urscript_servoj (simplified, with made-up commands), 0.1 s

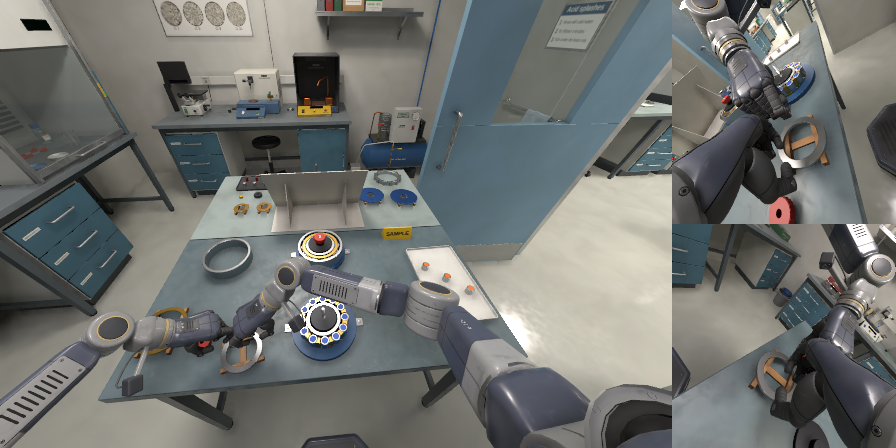R joints -4 56 -75 64 90 -60 -59, 376 189 64, -4 11 -99, -38 92 11, 12, tips 18 28 106, 18 66 107, 6 44 74, -10 40 66, -21 39 59. L joints 93 65 -109 97 105 -56 -73, 375 281 55, 5 -11 -99, -42 90 -12, 11, tips 17 -28 106, 17 -66 108, 6 -43 74, -10 -40 66, -22 -39 60. Torso joints 662. Base. Camera 117 -4 682, 75 -6 -66, -8 -100 0
right: servoj([-0.0715, 0.9833, -1.3172, 1.1209, 1.5696, -1.0443, -1.0266])
right: rq_move(223)
right: set_thumb([0.018, 0.028, 0.106])
right: set_index([0.018, 0.066, 0.107])
right: set_middle([0.006, 0.044, 0.074])
right: set_ring([-0.010, 0.040, 0.066])
right: set_little([-0.021, 0.039, 0.059])
left: servoj([1.6307, 1.1320, -1.8964, 1.6852, 1.8345, -0.9720, -1.2694])
left: rq_move(225)
left: set_thumb([0.017, -0.028, 0.106])
left: set_index([0.017, -0.066, 0.108])
left: set_middle([0.006, -0.043, 0.074])
left: set_ring([-0.010, -0.040, 0.066])
left: set_little([-0.022, -0.039, 0.060])
set_torso([0.662])
set_base([0.000, 0.000, 0.0000])

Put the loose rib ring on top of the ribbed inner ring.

right: servoj([-0.0854, 0.9407, -1.3213, 1.0648, 1.5725, -1.0080, -1.0902])
right: rq_move(222)
right: set_index([0.017, 0.066, 0.107])
right: set_ring([-0.011, 0.040, 0.066])
left: servoj([1.6287, 1.0903, -1.9180, 1.6398, 1.8259, -0.9842, -1.3493])
left: rq_move(224)
left: set_middle([0.006, -0.044, 0.074])
left: set_little([-0.021, -0.039, 0.060])
set_base([0.000, 0.000, 0.0003])
